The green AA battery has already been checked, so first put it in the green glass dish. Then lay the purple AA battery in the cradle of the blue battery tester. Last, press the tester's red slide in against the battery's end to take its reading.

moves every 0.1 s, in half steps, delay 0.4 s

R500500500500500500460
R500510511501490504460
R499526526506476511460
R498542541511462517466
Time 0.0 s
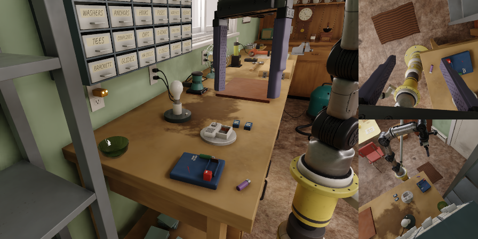C526 R523529333499599486433510573080e586484374

R496552553514452520500
R496556559517446522500
R497558561519444523500
R497558561521444522500
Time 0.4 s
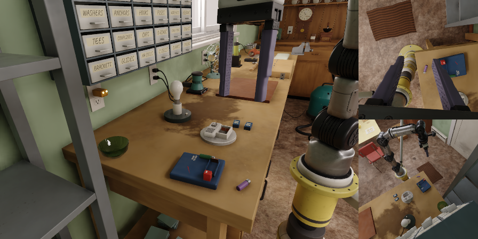C526 R522534338494599490421502561036e591483377

R499556560522446519500
R499556560525446516500
R498558558527446515500
R500558558529448515500
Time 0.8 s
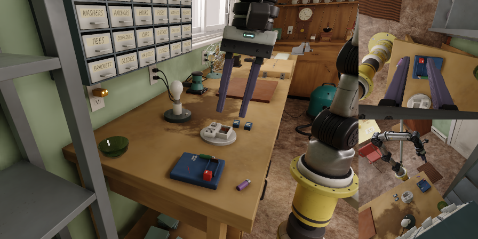C526 R522547351480598498404481522031e601483382

R502558557531448514500
R502556557533448513500
R502556557535450513500
R503556559537450512500
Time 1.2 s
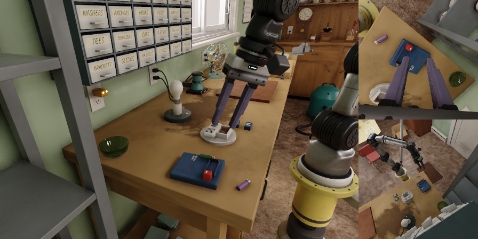C526 R521562366465594508409469472031e608484385

R503558559538452509500
R503558559540454509500
R504556556541454508500
R503548548538460505500
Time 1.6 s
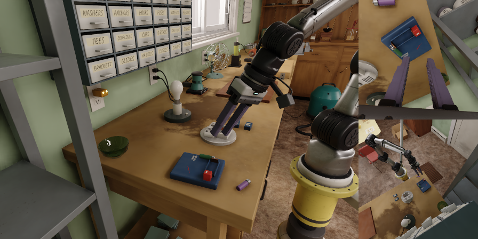C526 R522573377454587515428473437031e613486386

R504538539531470503500
R503524525520482503500
hold
R499500503
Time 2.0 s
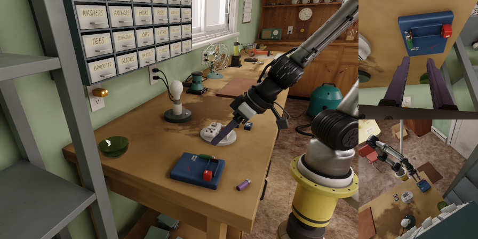C526 R523587390442579523458495410031e614490385

hold
hold
R494512500
R484530504500498500500
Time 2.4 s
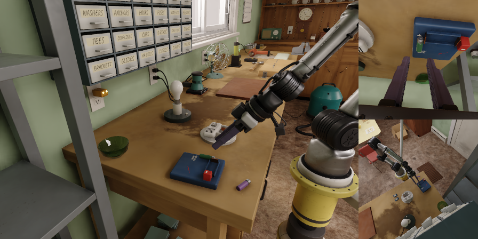C526 R523589392440576524462500407031e615493385

R479542506
R475546507
R478542508
R483532506
R489520504
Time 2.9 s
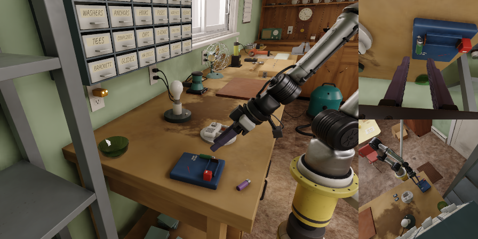C526 R521593393440577524463500407031e611496384

hold
hold
hold
R500500500500498500470
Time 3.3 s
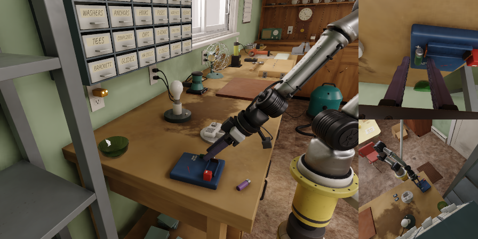C526 R516601394440577524463500407031e605502383

hold
hold
hold
hold
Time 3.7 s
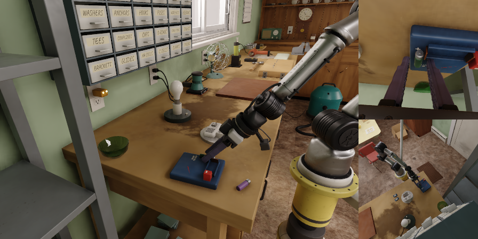C526 R516602394440576523464500407030e605502383

hold
R500472500
R496446500
R474436505
R448440511501500502500
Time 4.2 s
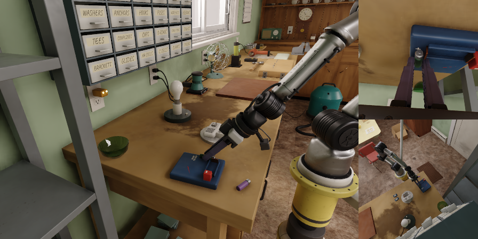C526 R516602395440576523464500407013e605502383

R423460516501500504500
R403478519502498506500
R396490520
R396496520
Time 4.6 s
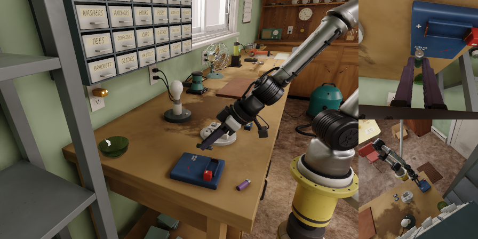C526 R510589396440576523464500407013e603493383

R399500521e405506508
R399502521501498502500e405508510
R399506521e405514510
R398508519500498500500
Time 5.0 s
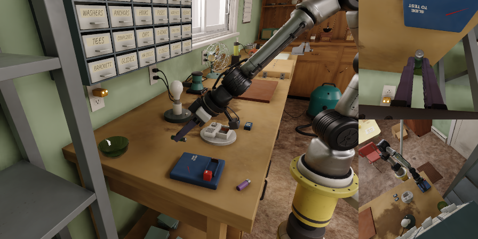C526 R488587400438575523465500406013e583493384

R398510519499498498500
R403514519
R419512517499500498500
R440508512
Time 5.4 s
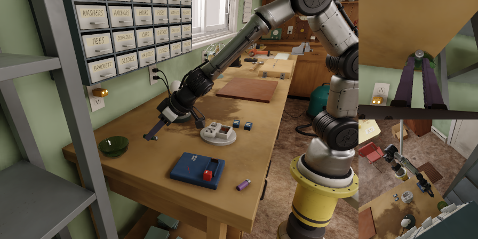C526 R466588404438575522466500406013e562495386

R468502506500498500500
hold
hold
hold
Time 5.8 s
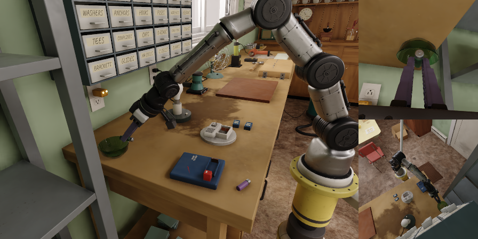C526 R448591408439576522466500406013e546502388

R486510507
R471520513
R467532514
R469540514
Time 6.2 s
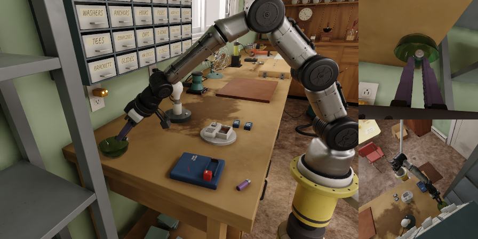C526 R447591408439576521467500406013e546502389

R474544512
R481542507
R490534502
R496526500
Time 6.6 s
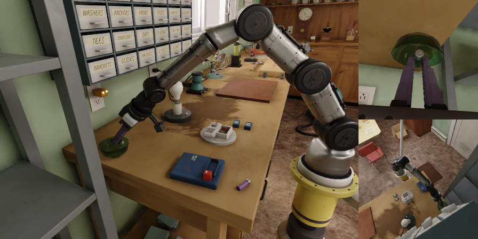C526 R440597411439577521467500406013e539509391

hold
R500504500
hold
hold
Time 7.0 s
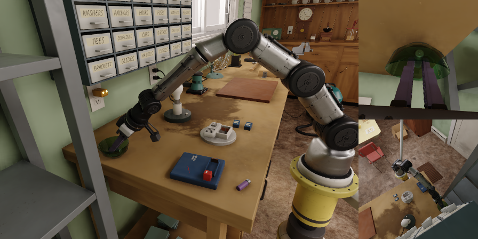C526 R438606412439576521467500406013e534514391

R500500500500500500510
R500500500500500500509
hold
hold
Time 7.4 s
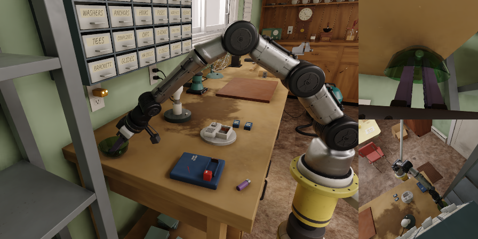C526 R438606412439576521467500406013e534514391

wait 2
R513474495497502499510
R528448489492506501500
R542436482480516503500
R556442479467526504500
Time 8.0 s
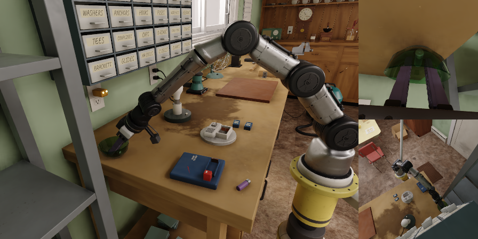C526 R438606412439576521467500406022e534514391

R564454476461530504500
R572470475461530504500
R578480475460530502500
R582488474460530502500
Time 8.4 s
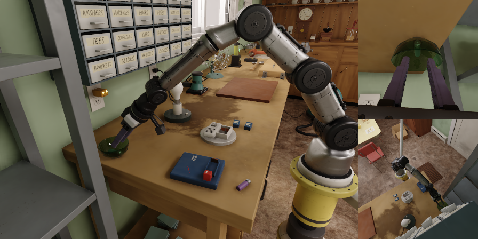C526 R447593408440578517456485411032e544503390

R584494473461532499500
R586494472461532499500
R586494472461530498500
R586494472461530498500
